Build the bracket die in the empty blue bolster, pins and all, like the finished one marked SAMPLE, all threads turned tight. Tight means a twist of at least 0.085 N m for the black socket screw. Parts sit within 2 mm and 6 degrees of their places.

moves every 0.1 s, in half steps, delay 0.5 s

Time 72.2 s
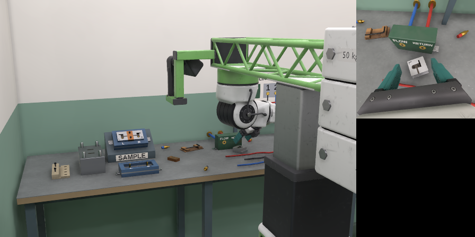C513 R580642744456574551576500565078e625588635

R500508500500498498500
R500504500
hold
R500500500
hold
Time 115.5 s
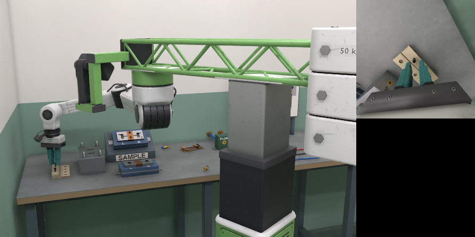C513 R360645664500600499403500524021e441568665

R501516492
R501518496
R500512500
R500506500
hold
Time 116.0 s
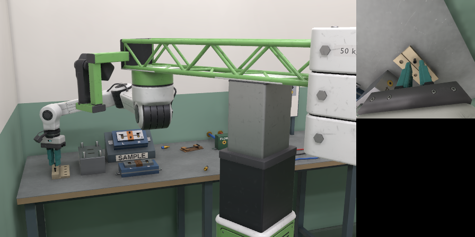C513 R361646663500600500403500523021e441569665

hold
R500498500500500500479
hold
hold
hold
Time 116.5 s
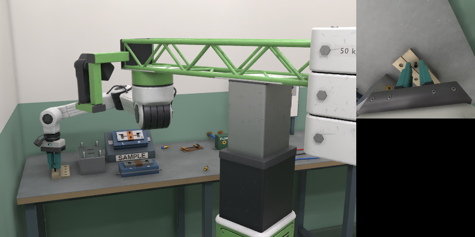C513 R360649662500600500403500523021e440570665

hold
hold
hold
hold
R500496500
R500490500
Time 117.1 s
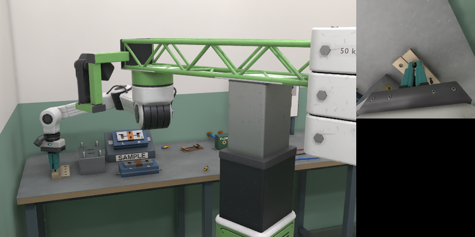C513 R360649662500600500403500523008e440570665

R500472500
R502456500
R510442499500496500500
R522436501500492500500
R542432505500482500500
R562432506498474500500
R580432506498468500500
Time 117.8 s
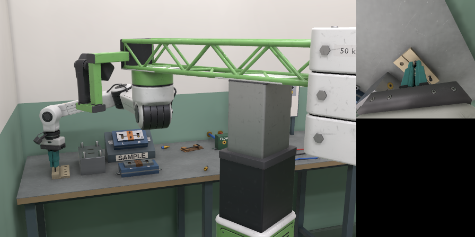C513 R361642662500600500403500522008e441567665

R586434507500464500500
R594446508500460498500
R602458509498458498500
R608476510498458498500
R614490510500456498500
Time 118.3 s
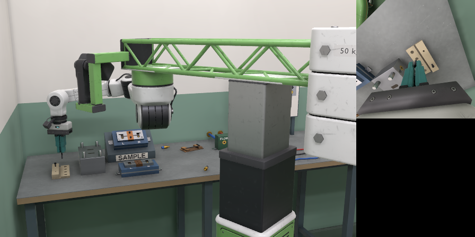C513 R373626663499600500400499504008e456556669

R616502511500456500500
R616510511498456500500
R610520510498458498500
R604530509500462498500
R593534510500466498500
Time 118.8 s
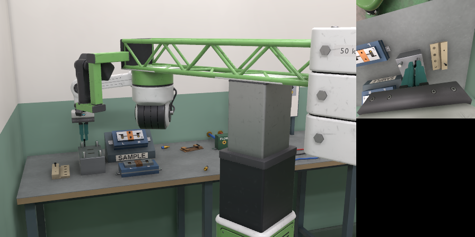C513 R401617665500600501406500466008e483550670

R584536509500470500500
R576534508500472500500
R570530505500476500500
R562526504500480498500
R554524505500482498500
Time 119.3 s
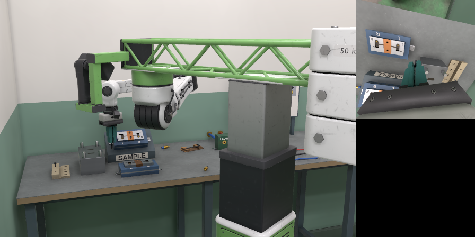C513 R429623668500600500425500434008e511554665

R546522504498484500500
R538522505500486500500
R526524503500492500500
R514522500500496500500
R506516501
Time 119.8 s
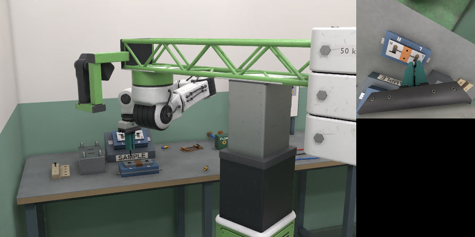C513 R448631669500600500442500419008e528559657

R502508500
hold
R500500500
hold
hold
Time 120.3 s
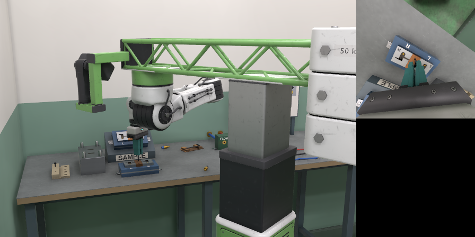C513 R453637670500600500447500415008e533562654

hold
R500500500
R500504500
R500508500
R500510500
R500514500
R500516500
R500516500
R500518500
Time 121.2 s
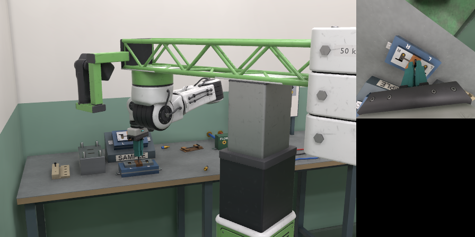C513 R453638670500600500446500416008e533563654

R500518500
R500516500
R502510498
R500506498
R500502500
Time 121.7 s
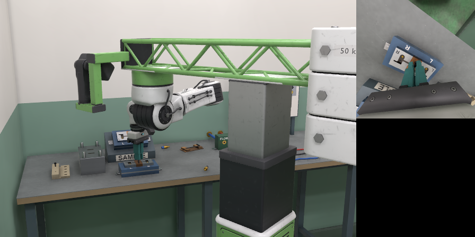C513 R453643670500600500446500416008e532565654

hold
hold
R500502500500546500500
R500502500500592500500
R500502500500610500500
R500502500500614500500
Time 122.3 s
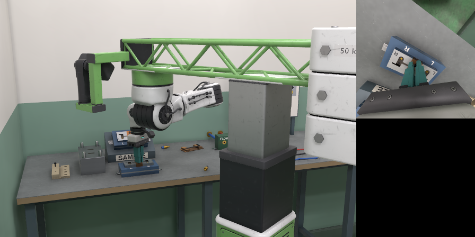C513 R453645670500600500446500416008e532567654

R500502500500614500500e504516499
R500502500500614500500
R500502500500614500500
R500502500500614500500
R500502500500614500500e506516497
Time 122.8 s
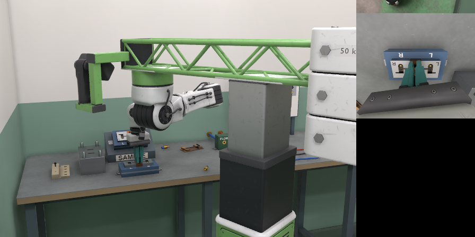C513 R453645670500600500404500474008e532568654

R500502500500614500500
R500502500500614500500
R500502500500614500500
R500502500500614500500e504520497
R500502500500614500500
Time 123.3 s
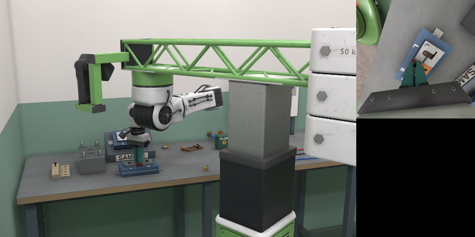C513 R453645670500600500429500570008e533571654

R500502500500614500500
R500502500500614500500
R500502500500616500500e502520496
R500502500500616500500
R500502500500614500500
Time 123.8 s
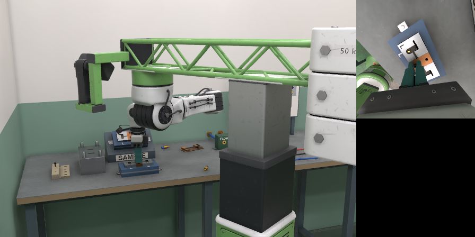C513 R453645670500600500525500597008e533575653

R500502500500614500500
R500502500500614500500e503528494
R500502500500614500500
R500502500500614500500
R498502500500614500500
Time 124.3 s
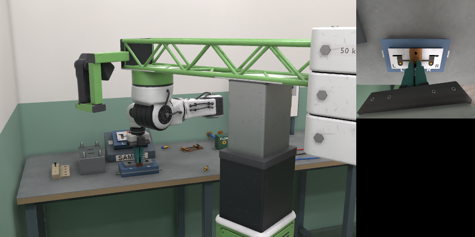C513 R453645670500600500599500517008e534579653

R498502500500614500500
R498502500500614500500
R498502500500614500500e501536492
R498502500500606502510
R498502500500568502508
